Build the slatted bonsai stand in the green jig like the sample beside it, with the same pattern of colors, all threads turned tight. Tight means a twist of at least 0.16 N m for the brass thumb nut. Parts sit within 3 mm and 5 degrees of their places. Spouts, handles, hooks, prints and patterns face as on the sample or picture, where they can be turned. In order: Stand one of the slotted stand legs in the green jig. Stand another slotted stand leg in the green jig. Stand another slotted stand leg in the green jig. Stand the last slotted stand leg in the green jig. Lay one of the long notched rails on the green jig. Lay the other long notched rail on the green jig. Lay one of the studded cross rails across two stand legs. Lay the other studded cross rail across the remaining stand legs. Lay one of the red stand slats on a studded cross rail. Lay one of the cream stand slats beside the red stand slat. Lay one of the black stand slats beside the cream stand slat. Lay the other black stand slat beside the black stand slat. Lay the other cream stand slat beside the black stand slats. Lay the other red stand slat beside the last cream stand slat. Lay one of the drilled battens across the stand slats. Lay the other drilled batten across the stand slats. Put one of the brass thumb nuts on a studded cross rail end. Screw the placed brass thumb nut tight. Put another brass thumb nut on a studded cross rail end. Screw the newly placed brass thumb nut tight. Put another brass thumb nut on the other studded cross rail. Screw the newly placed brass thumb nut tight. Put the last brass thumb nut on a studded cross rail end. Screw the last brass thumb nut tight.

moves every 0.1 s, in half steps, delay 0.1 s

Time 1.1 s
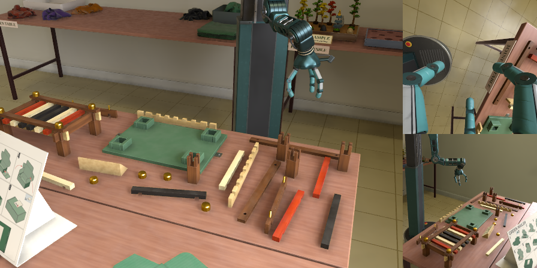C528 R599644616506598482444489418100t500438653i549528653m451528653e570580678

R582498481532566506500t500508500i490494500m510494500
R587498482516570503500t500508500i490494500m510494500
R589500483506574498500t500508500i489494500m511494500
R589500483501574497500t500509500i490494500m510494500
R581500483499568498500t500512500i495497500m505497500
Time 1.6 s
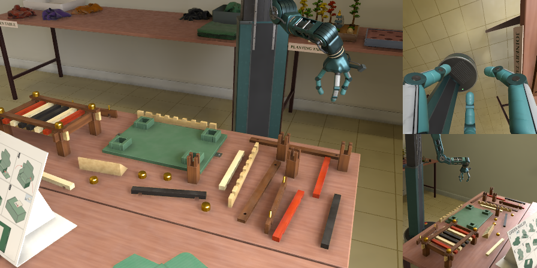C528 R624643611499600501403499475065t500452653i532518653m468518653e577578665

R571500485497558499500t500512500i497498500m503498500
R556500485497546499500t500502499i497498499m503498499
R541500490499534498500t500509497i486492495m514492495
R522500497499520498500t500504500i500500499m500500499
R508500499i503502501m497502501
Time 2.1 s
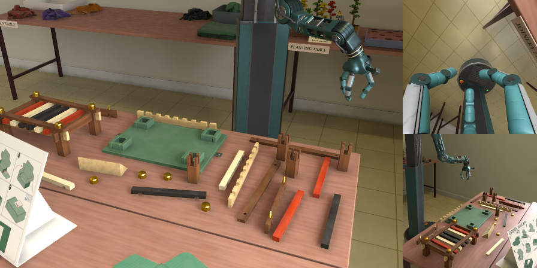C528 R637643609500600501401500512042t500464651i522513650m478513650e582577664

Rt500501501
hold
hold
B500500495
B500500483
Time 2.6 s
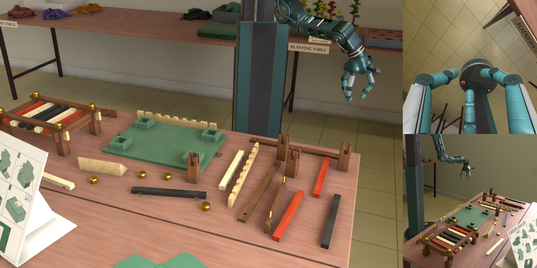C528 R637643608500600500401500514049t500467652i528516652m472516652e582577664

B500500467
R497500499 B500500452
B500500440
R497500497 B500500433
R497500499 B500500431
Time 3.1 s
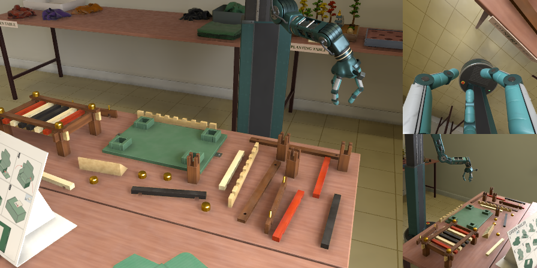C528 R618643597500600500405500532049t500467652i528516652m472516652e574577662

B500500433
B500500439
B500500450
B500500463
B500500478
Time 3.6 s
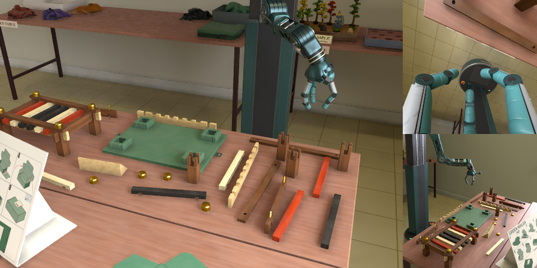C528 R596643589500600500413500550049t500467652i528516652m472516652e567577662

R503500501 B502500492
R504500501 B509500500
B520500502
B532500501
B543500500
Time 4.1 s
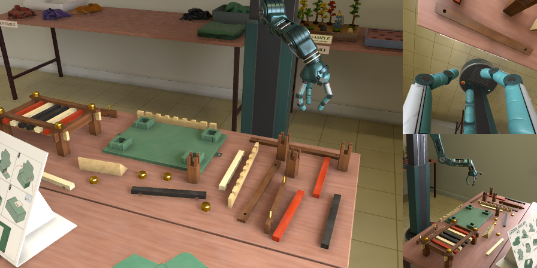C528 R592643584500600499415500552049t500467652i528516652m472516652e564577658

B552500499
B559500499
R499500498 B563500499
B564500500
B563500500
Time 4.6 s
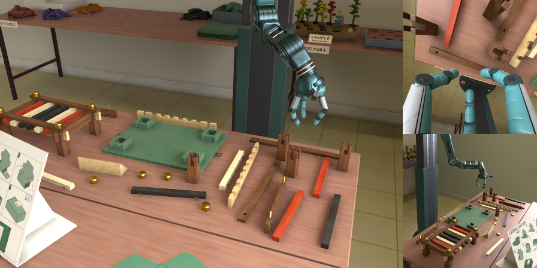C528 R579643551500600500415500552049t500467652i528516652m472516652e550577625

B560500500
B556500499
B548500499
B539500499
B528500500
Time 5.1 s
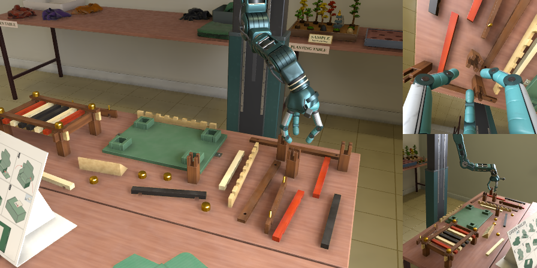C528 R568644524500600500415500553049t500467652i528516652m472516652e540577598

B516500500
hold
hold
hold
hold
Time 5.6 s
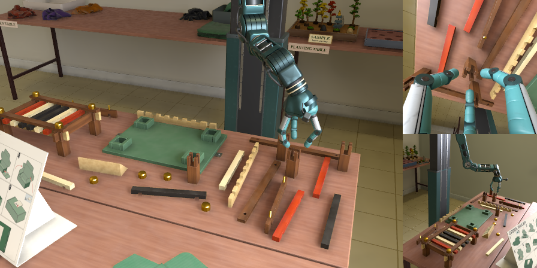C528 R567643522500600500415500553049t500467652i528516652m472516652e538577595

hold
hold
hold
hold
hold
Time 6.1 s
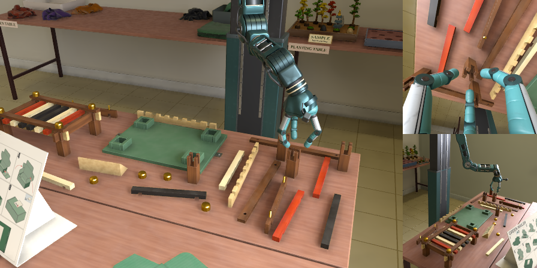C528 R567643521500600500415500553049t500467652i528516652m472516652e538577595

R503508503
R505516503
R503514501
hold
hold
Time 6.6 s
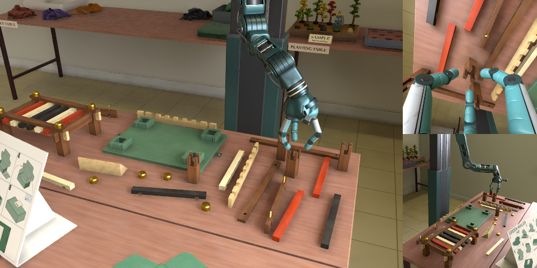C528 R567646522500600500415500553049t500467652i528516652m472516652e538577595

hold
R500524500500502500500
R499552498500504500500
R501566497
R502566499
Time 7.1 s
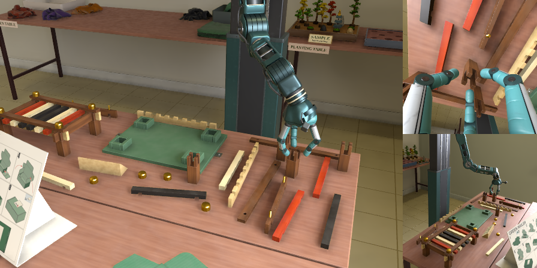C528 R567655521500600500416500554049t500467652i528516652m472516652e539577592

R500554500
R498536501
R498518501
hold
hold
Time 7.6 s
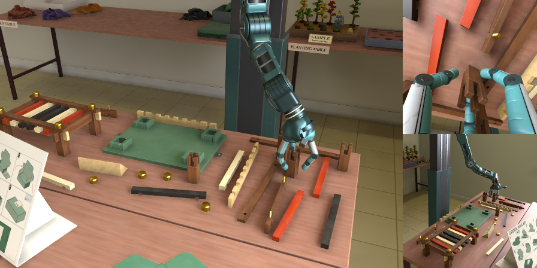C528 R567664521500600500416500554049t500467652i528516652m472516652e540575588

hold
Rt500503500i498499500m502499500
Rt500508500i493496500m507496500
Rt500512500i490494500m510494500
Rt500502499i497498499m503498499
Rt500504498i493496497m507496497
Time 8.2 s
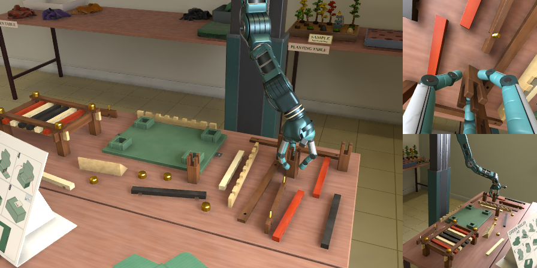C528 R567664521500600500416500554034t500476652i523513653m477513653e540575588

Rt500506497i489494494m511494494
Rt500509497i487492494m513492494
Rt500506498
hold
Rt500503499
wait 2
R496474501
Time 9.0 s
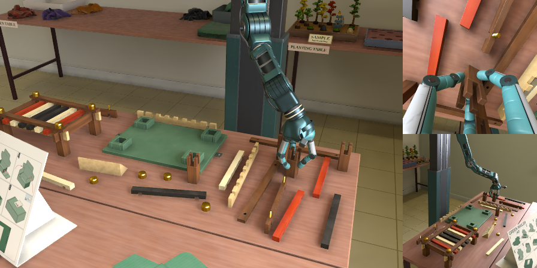C528 R567664522500600500416500554030t500480650i522512652m478513652e540575588

R486448503
R451440512500496500500
R414446520501494502500
R388464525501492502500
R378482526503492501500
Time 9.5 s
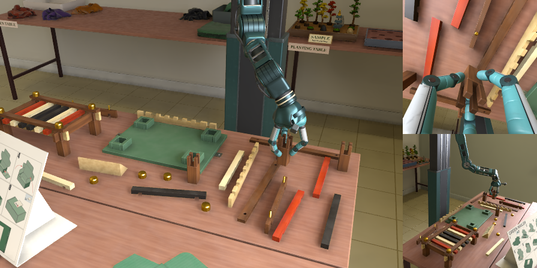C528 R554651524500600499414500551030t500480650i522512652m478513652e534579599

R376494527503492501500
R376498527501490502500i487493495m513493495
R374502527501490502500i487493495m513493495
R374502527501490502500i487493494m513493494
R376502527503490501500i487493494m513493494
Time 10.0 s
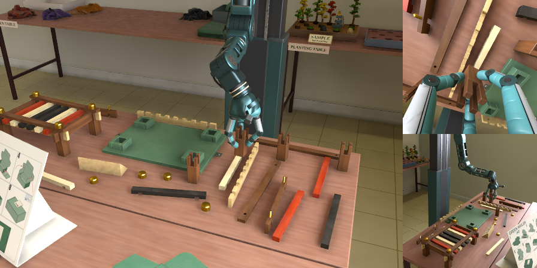C528 R524649531499600500411500545030t500480650i522512652m478512652e528579601

R380502525503492501500i487494494m513493494
R394504523501494502500i487494494m513494494
R411508519501494502500i487494494m513494494
R437514513i487494494m513494494
R462516506501496502500i487494494m513494494
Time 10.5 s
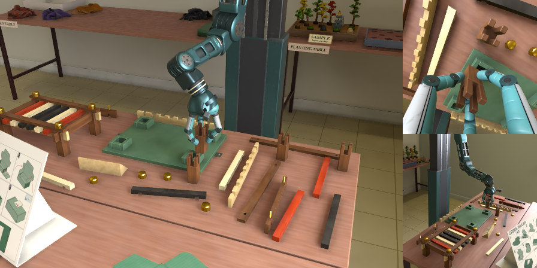C528 R492651538499600500407499538030t500480650i522512652m478512652e515575594

R484510503i487494494m513494494
Ri487494494m513494494
R500500500i487494494m513494494
Ri487494494m513494494
Ri487494494m513494494
R498504501499502498500i487494494m513494494
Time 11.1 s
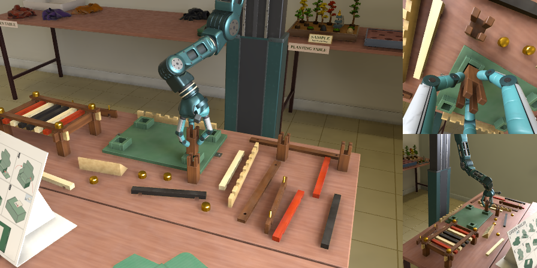C528 R489653538498600500407498537030t500480650i521512652m478512652e514575593

R499508503498502494500i487494495m513494495
R499508503498500494500i487494495m513494495
R500506500i487494494m513494494
R500508500i487494494m514494494
R500508500i486494494m514494494
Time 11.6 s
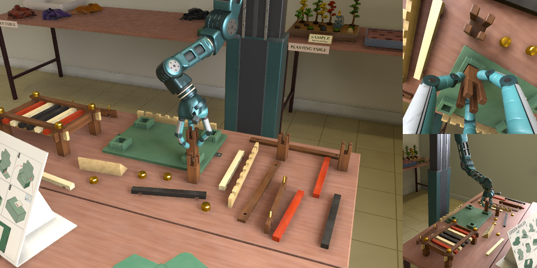C528 R489654539502600499407502537030t500480650i522512652m478512652e512574592

R500508500i487494494m513494494
R500508500i487494494m514494494
R500510500i487494494m514494494
R500510500i487494494m514494494
R500510500i486494494m514494494
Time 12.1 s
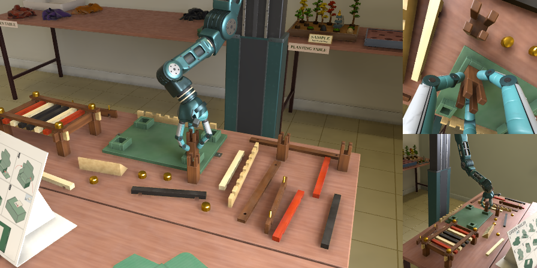C528 R489657539501600499407502537030t500480650i521512652m478512652e511573591

R500510500i486495494m514494494
R500510500i486495494m514494494
R500510500i486495494m514494494
R500510500i486495494m514495494
R500510500i486495494m514495494
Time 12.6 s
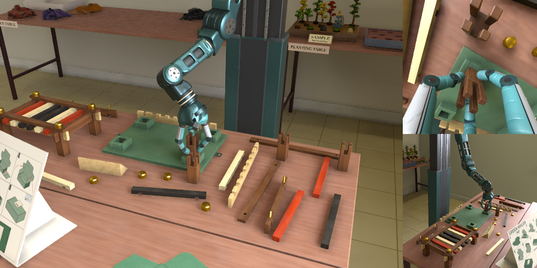C528 R489660539501600499407502537030t500480650i521512652m478512652e510573590

Ri486495494m514495494
Ri487495495m513495495
R500504500i487495495m514495495
Ri487495495m514495495
Ri487495495m514495495
R500500500i487495495m514495495
Ri486495495m514495495
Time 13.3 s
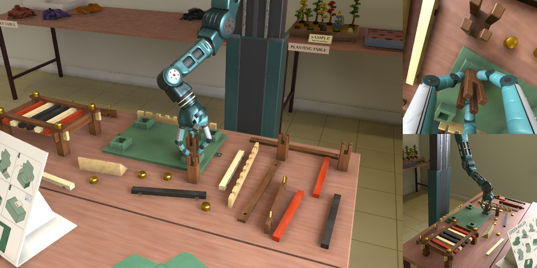C528 R489661539501600499407502537030t500480650i521512651m478512652e510572590

Ri486495494m514495494
Ri486495494m514495494
R500500500i486495494m514495494
Ri486495495m514495495
Ri486495495m514495495
Ri486495495m514495495
Ri486495494m514495494
Rt500502499i492497497m508497497
R500502500t500501500i499500500m501500500
R500504500t500499500i501500500m499500500
Rt500498500i501501500m499501500
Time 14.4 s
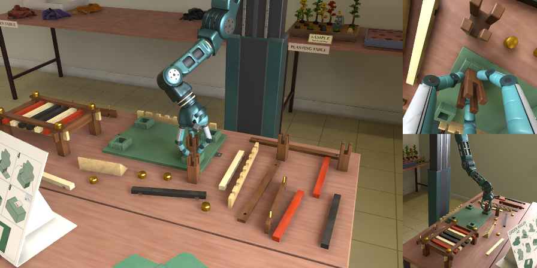C528 R489661539501600499407502537031t500480650i522513652m478513652e510573590

Rt500497500i501501500m499501500
Rt500497500i502501500m498501500
Rt500496500i503502500m497502500
Ri502501500
Rt500495501m499501500
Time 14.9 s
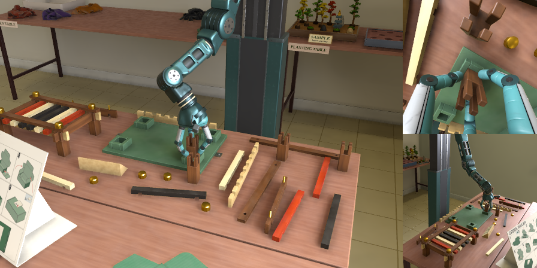C528 R489661538501600499407502537039t500475650i525515652m474515652e510572589

Rt500495502i501501500
Rm499500500
Rt500497501
hold
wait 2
R501474502t500498500i502501500m498501500
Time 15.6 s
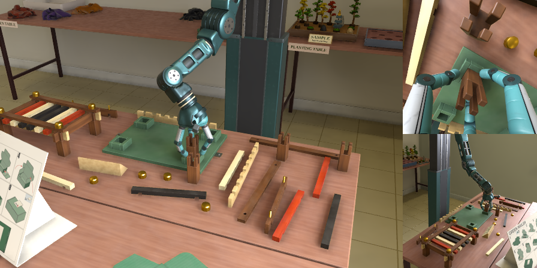C528 R489661539501600499407502537046t500469652i527515652m473516652e510572589

R503446501
R511420501500504500500
R528408503500508500500
R564426508500514500500
R599452511502522499500
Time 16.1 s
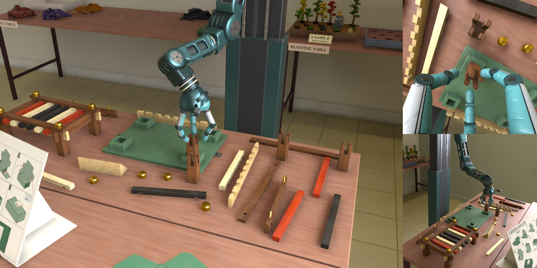C528 R492646539501600499408502540049t500467652i529516652m471517652e516576596

R616474512502528499500
R620488513500530500500
R621498514500530500500
R621500514500530500500
R618500513500530500500
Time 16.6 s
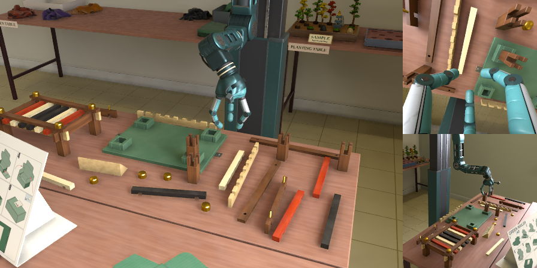C528 R521639542500600500421500561050t500467652i529517652m471517652e532580614

R616502514499530498500
R616506514499528498500
R612508513500528500500
R596516510500524500500
R576522506499518498500
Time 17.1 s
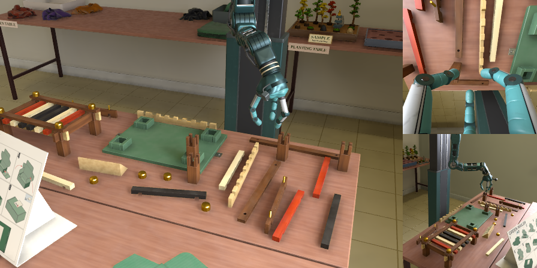C528 R555640547499600500442499581050t500467652i529517652m471517652e531580625

R546530504501512497500
R518532503
R505520503499502498500
hold
hold
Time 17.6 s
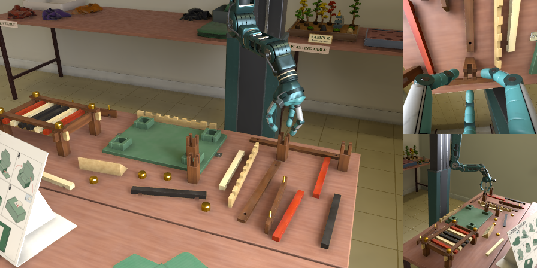C528 R564646547500600500448500586050t500467652i529517652m471517652e531580623

hold
R497526499
R497552499500502500500
R498564501
R500564500
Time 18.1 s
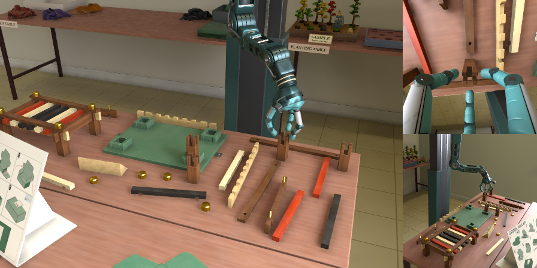C528 R564653547500600500449500586050t500467652i529517652m471517652e532580622

R500552500
R500536500
R500518500
hold
hold
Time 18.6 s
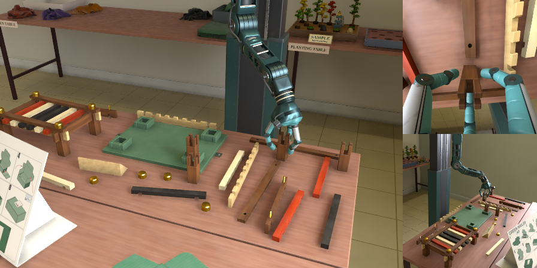C528 R564664547500600500449500586050t500467652i529517652m471517652e533580619

Rt500502500i498499500m502499500
Rt500508500i493496500m507496500
Rt500511500i490494500m510494500
Rt500507500i493496500m507496500
Rt500502499i496498498m504498498
Rt500506497i491495495m506496496
